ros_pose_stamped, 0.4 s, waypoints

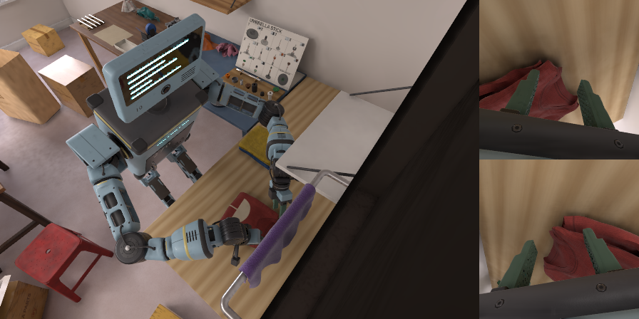R 620 -75 848, 21 35 -91, -77 -51 -37, 60. L 616 88 846, 24 -33 -91, 80 -46 38, 50. Base. Camera 813 -345 1854, -39 43 -81, 77 63 -4
right_pose: {position: {x: 0.6202, y: -0.0750, z: 0.8479}, orientation: {x: -0.870, y: 0.448, z: -0.015, w: 0.207}}
right_gripper: {position: 0.0600}
left_pose: {position: {x: 0.6156, y: 0.0879, z: 0.8460}, orientation: {x: 0.855, y: 0.474, z: 0.024, w: 0.209}}
left_gripper: {position: 0.0500}
base: {forward: 0.0000, left: 0.0000, turn_left: 0.000}

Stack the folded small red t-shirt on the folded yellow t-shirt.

right_pose: {position: {x: 0.6079, y: -0.0767, z: 0.8488}, orientation: {x: -0.945, y: 0.250, z: -0.104, w: 0.186}}
left_pose: {position: {x: 0.5998, y: 0.0911, z: 0.8464}, orientation: {x: 0.935, y: 0.283, z: 0.110, w: 0.183}}
